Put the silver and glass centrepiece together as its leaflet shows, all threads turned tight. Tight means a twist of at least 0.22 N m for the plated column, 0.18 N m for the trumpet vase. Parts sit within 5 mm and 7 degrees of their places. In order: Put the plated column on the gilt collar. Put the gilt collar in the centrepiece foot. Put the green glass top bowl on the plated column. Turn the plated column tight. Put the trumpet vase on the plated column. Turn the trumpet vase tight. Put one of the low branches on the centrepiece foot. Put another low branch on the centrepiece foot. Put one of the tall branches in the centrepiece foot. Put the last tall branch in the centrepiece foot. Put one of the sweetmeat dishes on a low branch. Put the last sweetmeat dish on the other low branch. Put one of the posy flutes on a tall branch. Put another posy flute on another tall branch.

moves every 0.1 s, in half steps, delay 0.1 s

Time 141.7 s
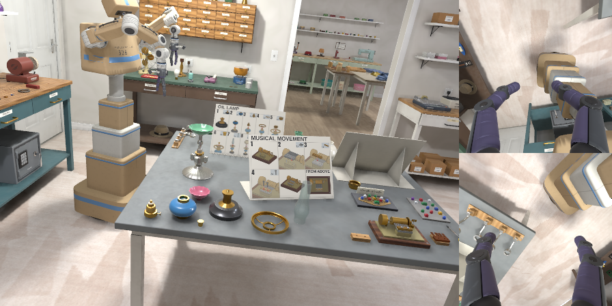C521 R407620815500600500454500589126t500426646i500574647e362524789 L411590925500600500477500403051t500535645i500466646e393507974

B533555496
B536559496
B536561495
B538565495
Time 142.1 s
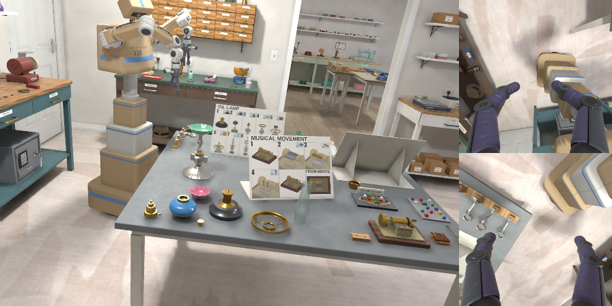C521 R427620832500600500455500589126t500426646i500574647e381524805 L433590942500600500476500403051t500535645i500466646e414507991

B538565495
B539566496
B538563496
B539564495
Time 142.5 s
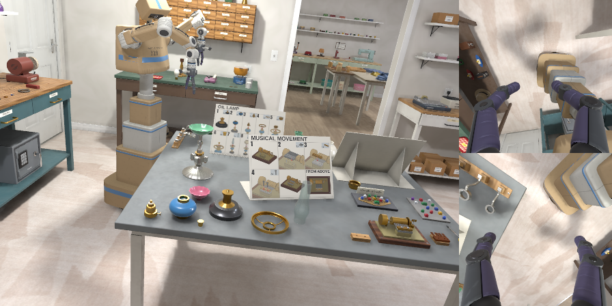C521 R451620851500600500456500590126t500426646i500574647e404524825 L458590961500600500474500403051t500535645i500466646e440507999

B538563495
B535560496
B534558496
B533554496
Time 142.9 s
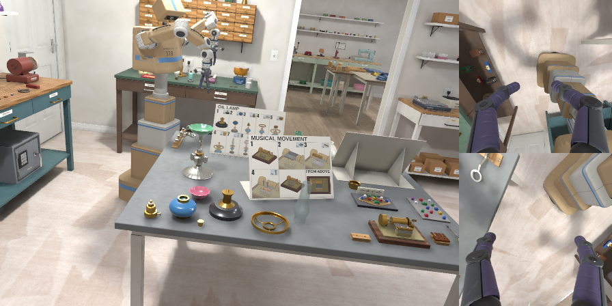C521 R473620869500600500458500591126t500426646i500574647e426524844 L482590979500600500473500404051t500535645i500466646e465507999

B531552496
B528548496
B525543497
B523537497
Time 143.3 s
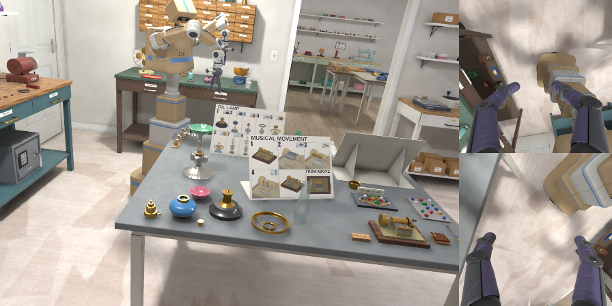C521 R492620883500600500459500591126t500426646i500574647e445523859 L502590993500600500472500404051t500535645i500466646e486507999

B519532498
B516526498
B512520498
B508515499
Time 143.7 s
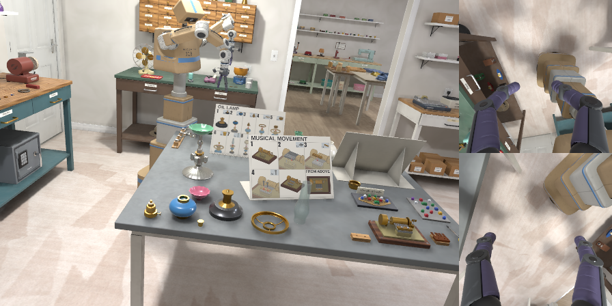C521 R503620891500600500459500591126t500426646i500574647e457523868 L514590999500600500471500404051t500535645i500466646e499506999

B505509500
hold
B502500500
B504499499
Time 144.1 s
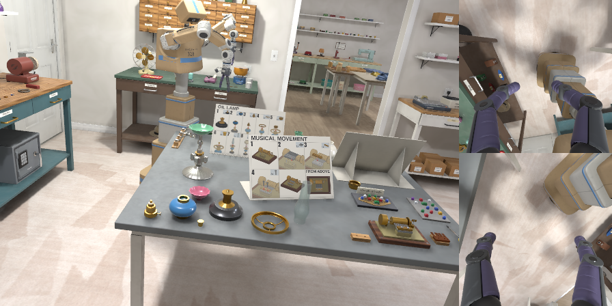C521 R506620893500600500459500591126t500426646i500574647e461523871 L516590999500600500471500404051t500535645i500466646e503506999

B508499499
B511499500
B513499500
B515498500
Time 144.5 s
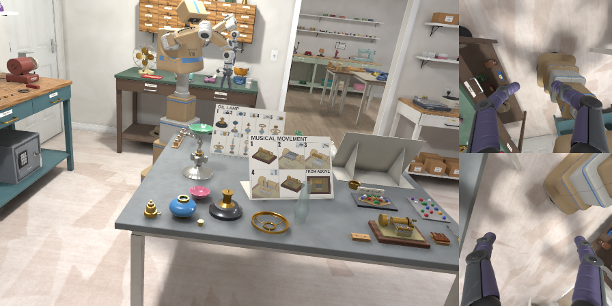C521 R509620891500600500459500591126t500426646i500574647e464524870 L520590999500600500471500404051t500535645i500466646e506507999

B518498499
B522498499
B524498499
B526498500
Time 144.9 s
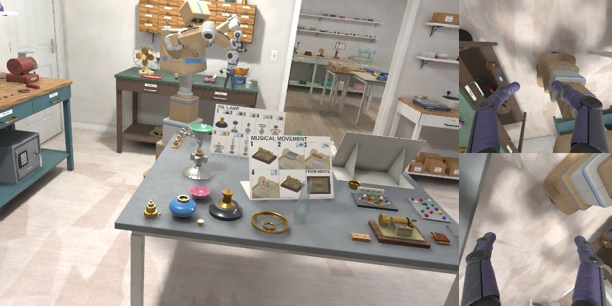C521 R516620888500600500460500591126t500426646i500574647e470524866 L527590997500600500471500404051t500535645i500466646e513507999

B529498500
B531498499
B533498499
B536497499
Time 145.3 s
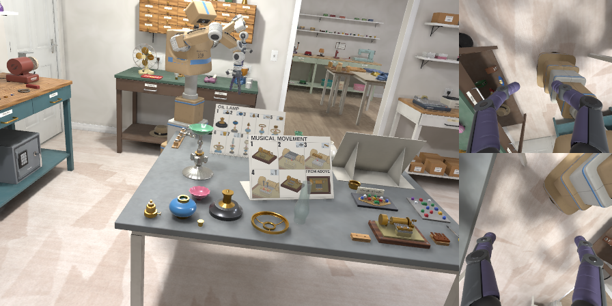C521 R527620882500600500460500592126t500426646i500574647e480524861 L538590992500600500471500404051t500535645i500466646e524507999

B537497499
B539497499
B540497499
B542497499
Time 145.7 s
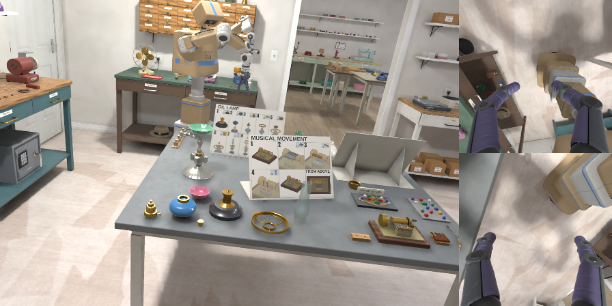C521 R541620874500600500460500592126t500426646i500574647e494524854 L552590984500600500470500404051t500535645i500466646e538507999

B543497499
B545497498
B545496498
B547496499
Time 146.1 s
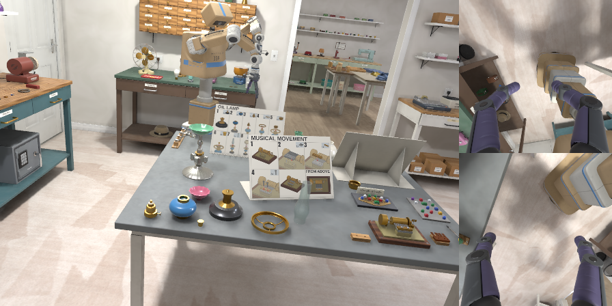C521 R557620866500600500460500592126t500426646i500574647e510524846 L569590976500600500470500405051t500535645i500466646e554507999

B547497499
B547497499
B548496499
B549496499
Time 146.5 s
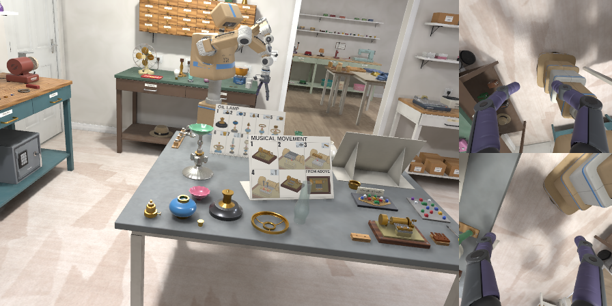C521 R574620857500600500461500592126t500426646i500574647e527524837 L587590967500600500470500405051t500535645i500466646e572507999

B548496498
B549496498
B548496499
B548497499
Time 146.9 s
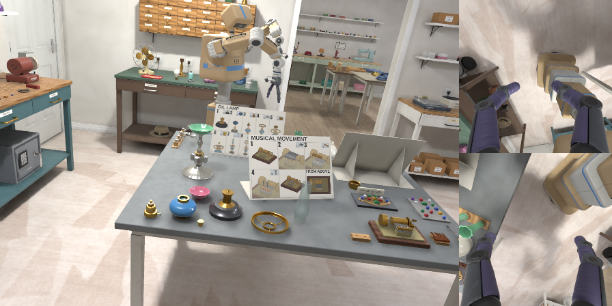C521 R592620847500600500461500592126t500426646i500574647e545524827 L605590956500600500469500405051t500535645i500466646e591507999

B548497499
B547497499
B546496499
B544496499
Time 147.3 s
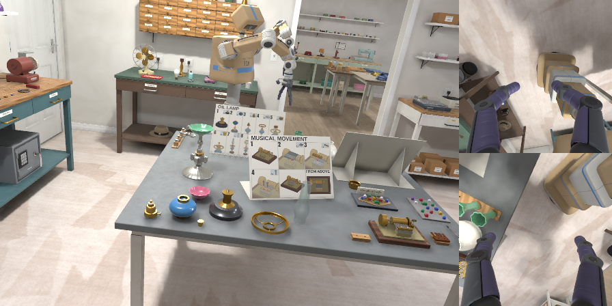C521 R610620837500600500461500592126t500426646i500574647e562524817 L623590947500600500469500405051t500535645i500466646e609507999

B543497499
B543497498
B541497498
B539497499
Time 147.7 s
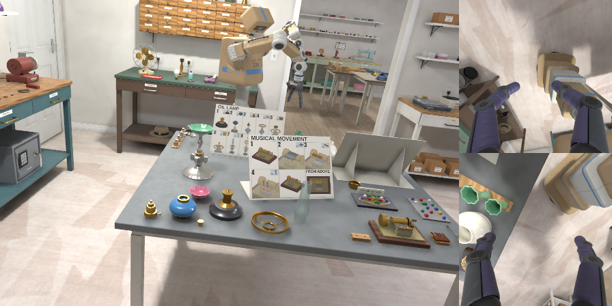C521 R625620828500600500462500592126t500426646i500574647e578523809 L639590938500600500469500405051t500535645i500466646e625507991

B538497499
B535497499
B533497499
B531498500
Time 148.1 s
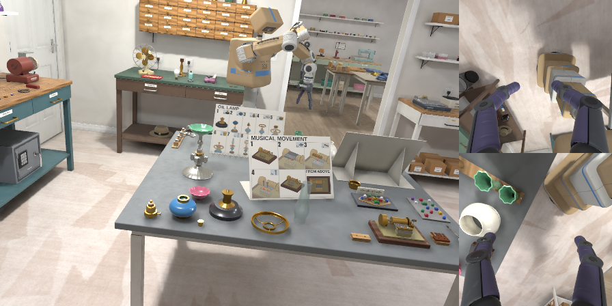C521 R639620821500600500462500592126t500426646i500574647e592523801 L653590930500600500468500405051t500535645i500466646e640507983

B529498500
B526498499
B524498499
B522499499
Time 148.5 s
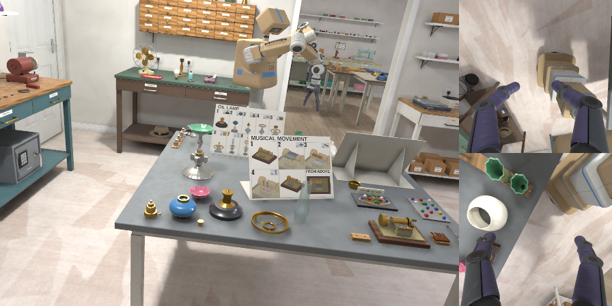C521 R649620815500600500462500593126t500426646i500574647e603523795 L663590925500600500468500405051t500535645i500466646e651507977

B519499500
B517499500
B514499500
B512499499
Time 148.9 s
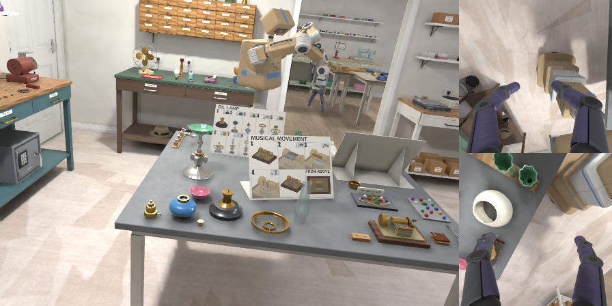C521 R656620812500600500462500593126t500426646i500574647e610523791 L670590921500600500468500405051t500535645i500466646e658507973

B509499499
B505499500
hold
hold
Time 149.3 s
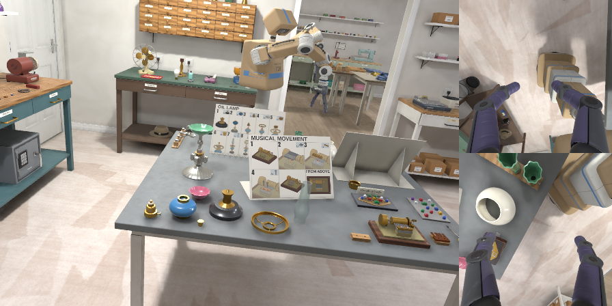C521 R659620810500600500462500593126t500426646i500574647e613523789 L673590919500600500468500405051t500535645i500466646e662507971

hold
hold
R486506475500486500500t500502500i500498500
R475512449500470500500t500512500i500488500e483514457
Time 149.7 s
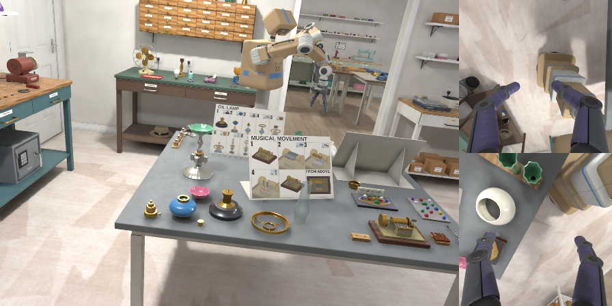C521 R659620810500600500461500592126t500426646i500574647e613523789 L673590919500600500468500405051t500535645i500466646e662507971

R463518423500456500500t500512500e470524434
R454524407500448500500t500510499i500490499e462528426
R451526402500442500500t500507499i500490499e455534424
R451524402500442500500t500505500i500489500e453532432
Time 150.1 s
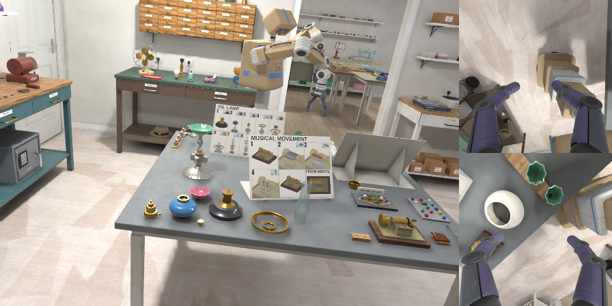C521 R651625793500600500433500575104t500440646i500560647e607527777 L673590919500600500468500405051t500535645i500466646e662507971

R451526404500442500500t500505500i500495500e451534439
R453526403499442498500t500506500i500495500e448538442
R452526401498442499500t500503500i500499500e447538449
R452524401498442499500t500499501i500492500e453532460
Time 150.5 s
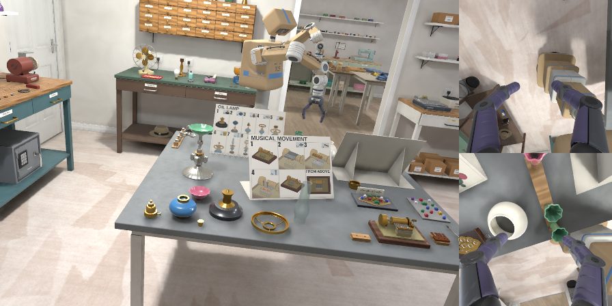C521 R642631772500600501409500541088t500447646i500552647e596534762 L673590919500600500468500405051t500535645i500466646e662507971

R453524403498440501500t500501500i500498500e454530465
R454524405500442500500t500504500i500499500e458532471
R454524407500442500500t500503500i500497500e464530477
R454526407498442499500t500506500i500490500e470534484
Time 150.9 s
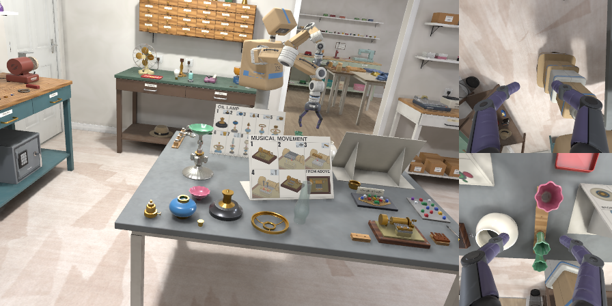C521 R633637752500600501400500501083t500449646i500548647e586541754 L673590919500600500468500405051t500535645i500466646e662507971

R465532429498456499500t500501500i500498500
R477534459498474499500i500504500
R491528482498488499500
R497520497498496501500
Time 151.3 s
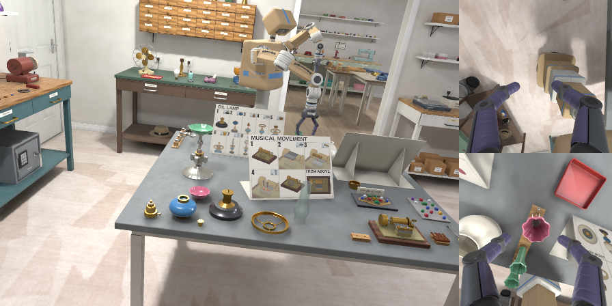C521 R627644738500600501404500473079t500451646i500546647e581546751 L673590919500600500468500405051t500535645i500466646e662507971

hold
R499500504
hold
hold
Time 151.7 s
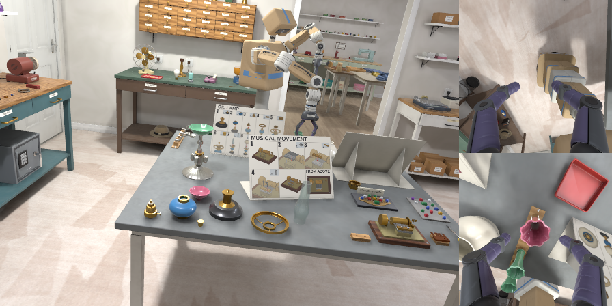C521 R627646738500600500404500472082t500450646i500548647e581548751 L673590919500600500468500405051t500535645i500466646e662507971

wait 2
R499498504
hold
R499496504
hold
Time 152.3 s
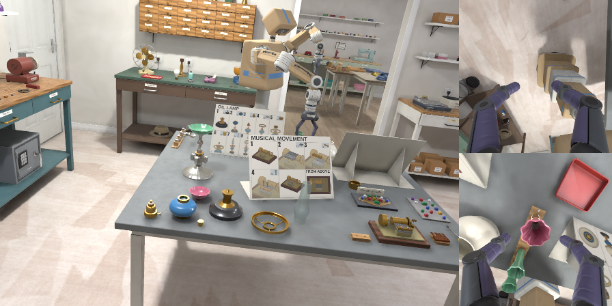C521 R627646738500600500404500472082t500450646i500548647e582548751 L673590919500600500468500405051t500535645i500466646e662507971

hold
hold
R499518502
R499538502
R499546502
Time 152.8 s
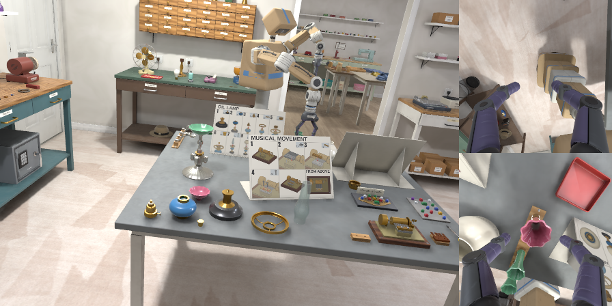C521 R627649738500600500404500472082t500450646i500548647e582549751 L673590919500600500468500405051t500535645i500466646e662507971

R497544503499500498500
R497540503
R497534503
R499528502
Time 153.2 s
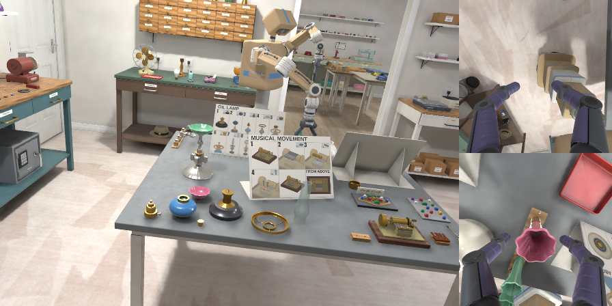C521 R627658739500600500404500472082t500450646i500548647e584555753 L673590919500600500468500405051t500535645i500466646e662507971

R499520502
R499510502
hold
hold
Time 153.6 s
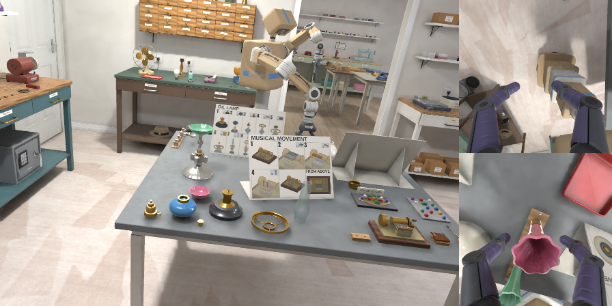C521 R627663739500600500404500472082t500450646i500548647e585558754 L673590919500600500468500405051t500535645i500466646e662507971

hold
Rt500507500i500494500
R499496502t500513500i500488500
Ri500488500
Rt500508500i500488500
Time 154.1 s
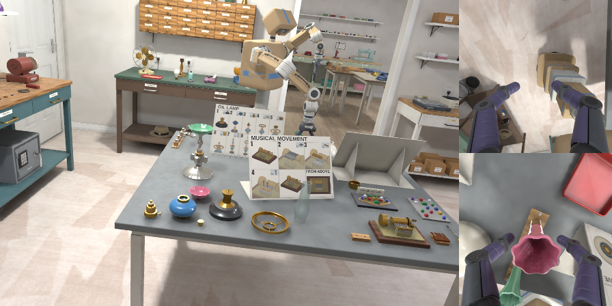C521 R627663739500600500404500472065t500460646i500541647e585559754 L673590919500600500468500405051t500535645i500466646e662507971

Rt500511500i500488500
Rt500512500i500488500
Rt500512500i500488500
Rt500513500i500488500
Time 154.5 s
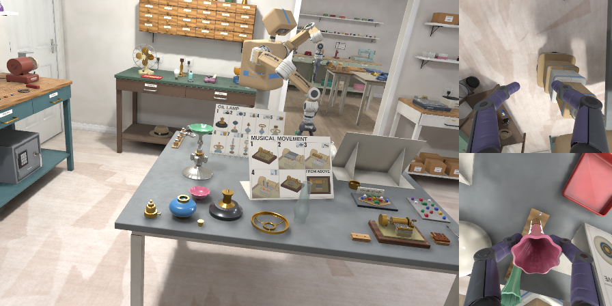C521 R627663739500600500404500472038t500473646i500527647e585558754 L673590919500600500468500405051t500535645i500466646e662507971

Rt500504499i500495499
Rt500512496i500483494
Rt500521490i500469485
Rt500527487i500462479
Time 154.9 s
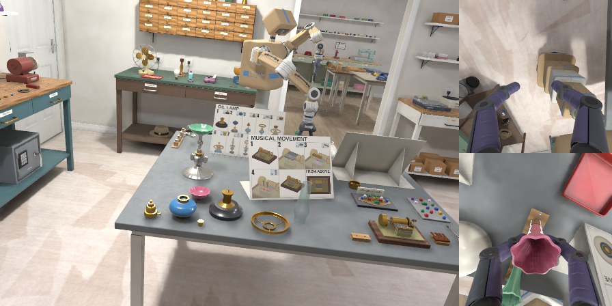C521 R627663739500600500404500472024t500480646i500520646e585558754 L673590919500600500468500405051t500535645i500466646e662507971

R499494502
R499486502t500526487i500462479
R499478502
R499474502
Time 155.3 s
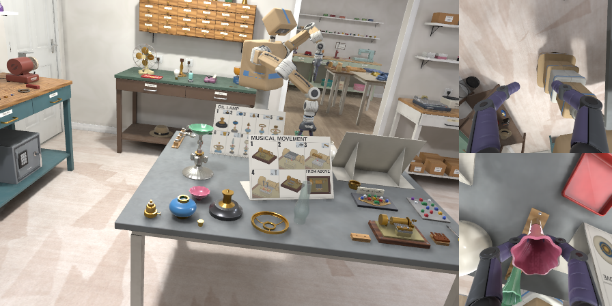C521 R627661739500600500404500472022t500481645i500520646e585558753 L673590919500600500468500405051t500535645i500466646e662507971

R499472502e495496497
R498472501
R496476501
hold
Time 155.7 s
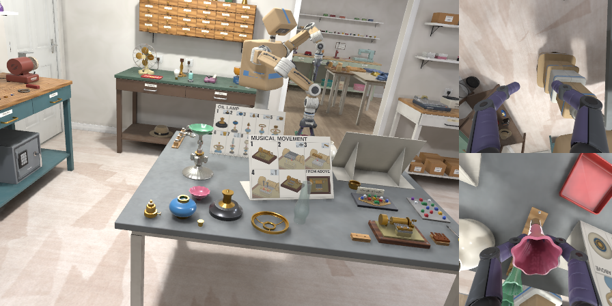C521 R627657739501600500404501472022t500481645i500520646e583556752 L673590919500600500468500405051t500535645i500466646e662507971

R497492503
hold
hold
R503474510500492500500
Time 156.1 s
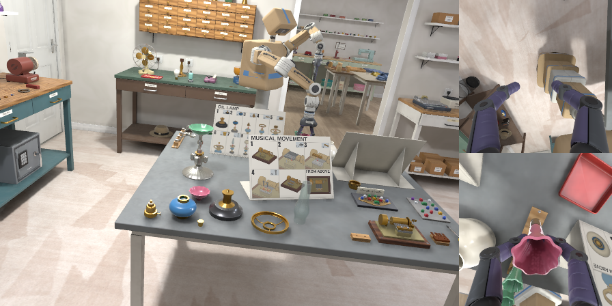C521 R627656739500600500404500472022t500481645i500520646e583555752 L673590919500600500468500405051t500535645i500466646e662507971

R506450521500482500500
R516430541500466500500
R524426560500454500500
R530420568500444500500
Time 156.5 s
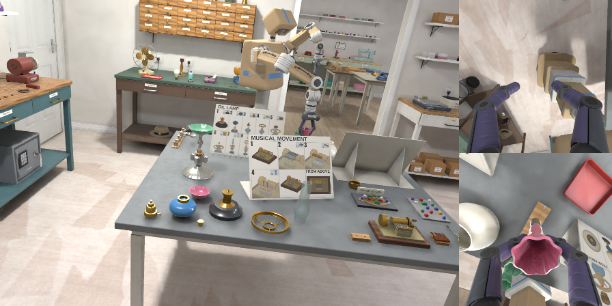C521 R629646744501600500410501456022t500481645i500520646e582550751 L673590919500600500468501405051t500535645i500466646e662507971

R531420570501444502500
R528422569501444502500
R528422569500444500500
R528420569500444500500
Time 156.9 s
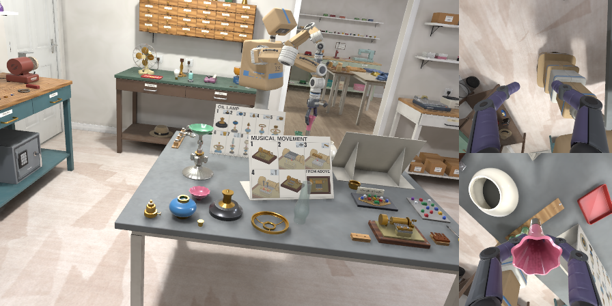C521 R636630758501600500435500424022t500481645i500520646e585540754 L673590919500600500468500405051t500535645i500466646e662507971

R528422567501446502500
R530422566501444502500e536436544
R530422568500444500500e534430551
R528420569500444500500
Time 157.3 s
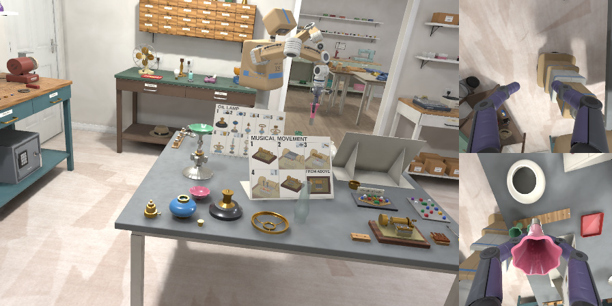C521 R642614772501600500471500404022t500481645i500520646e591528760 L673590919500600500468501405051t500535645i500466646e662507971

R528420569500444500500e529440558
R528420567500444500500e527438565
R527424563501446502500e525446566
R521438552501456502500e522462554
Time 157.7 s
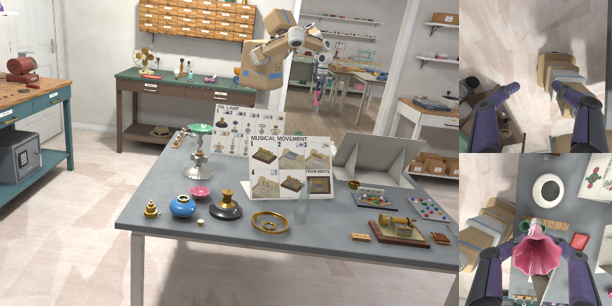C521 R648598786501600499511499401022t500481645i500520646e596515772 L673590919500600500468500405051t500535645i500466646e662507971

R516454539500468500500
R506476521500482500500
hold
hold
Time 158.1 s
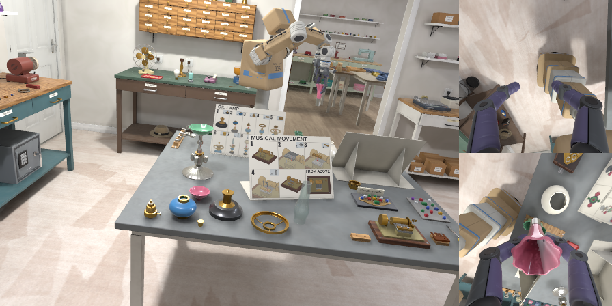C521 R652590794500600499531499405022t500481645i500520646e598508780 L673590919500600500468500405051t500535645i500466646e662507971

hold
hold
hold
R496498499
R495498497
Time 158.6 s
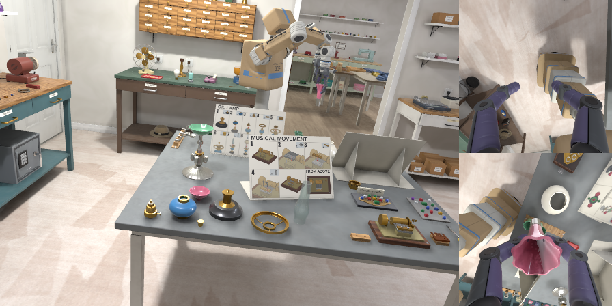C521 R651590793500600499531499405022t500481645i500520646e598508780 L673590919500600500468500405051t500535645i500466646e662507971

hold
hold
hold
B499500500
B495500500
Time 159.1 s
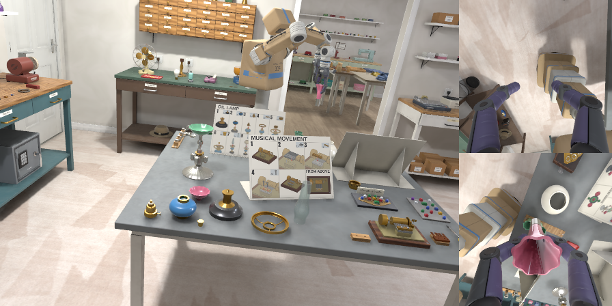C521 R651590793500600499531499405022t500481645i500520646e598508780 L673590919500600500468500405051t500535645i500466646e662507971

B489501501
B483502502
B476502502
B470503502
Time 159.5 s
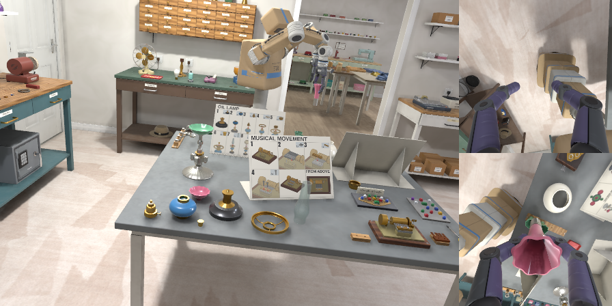C521 R647590796500600499531499405022t500481645i500520646e595508782 L668590922500600500468500405051t500535645i500466646e658507974

B465503503
B460504504
B455504504
B448505504
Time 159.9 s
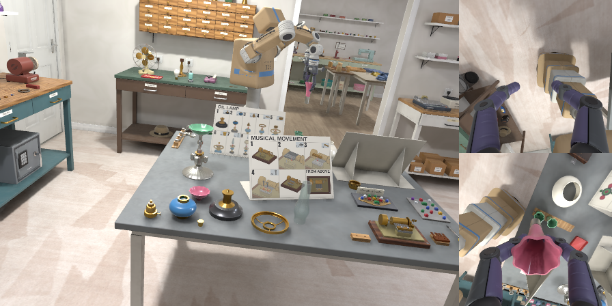C521 R635590804500600499532499405022t500481645i500520646e583508789 L655590930500600500469500405051t500535645i500466646e645507981

B444505505
B441505505
B436506506
B434506506
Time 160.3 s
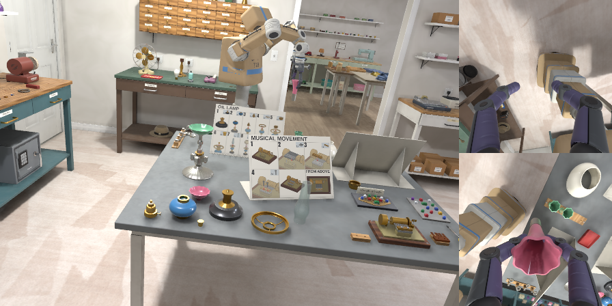C521 R614590816500600499533499406022t500481645i500520646e564508800 L633590943500600500471500404051t500535645i500466646e623507993

Rt500525488i500461478 B430506506
B428507506
B426507506
B425507506
